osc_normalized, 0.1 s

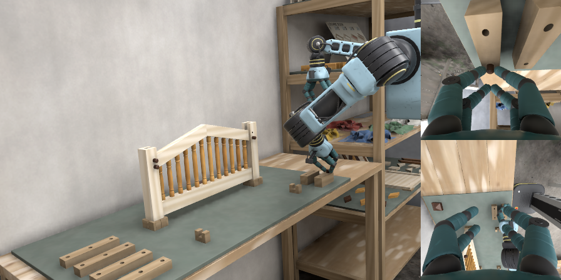R 531 -226 317, -2 0 -100, -100 0 2, 40, tips 18 -28 131, 19 28 131, -19 28 131, -19 -28 130. L 447 -146 74, -2 -57 -82, 100 -3 1, 12, tips 18 13 131, 19 -16 131, -19 -7 132, -19 7 131. Base. Camera -348 1189 485, 73 -66 -18, -68 -72 -8

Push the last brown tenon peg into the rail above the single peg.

[0.000, 0.000, 0.000, 0.000, 0.000, 0.000, 0.28, 0.000, 0.000, 0.000, 0.000, 0.000, 0.000, 0.000, 0.000, 0.000, 0.000, 0.000, 0.000, 0.000, 0.000, 0.000, 0.000, 0.000, 0.000, 1.00, 0.000, 0.000, 0.000, 0.000, 0.011, -0.003, 0.000, 0.009, -0.003, 0.000, -0.008, -0.005, 0.000, 0.000, 0.000]
